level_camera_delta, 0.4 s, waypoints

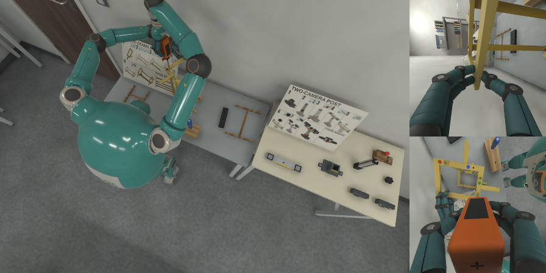R -182 781 713, 0 100 -3, -62 -2 -78, 35, tips 0 -27 145, 12 26 146, -12 26 146. L -106 951 816, 81 25 -54, -20 97 14, 4, tips 0 10 145, 12 -11 146, -12 -11 146. Base. Camera 1295, 1 94 33, 100 -1 0

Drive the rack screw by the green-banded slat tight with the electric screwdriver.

R498499501501500500485t500533487i500471488m500473490 L500501499500500501496t500468479i500524488m500527486 B500500500
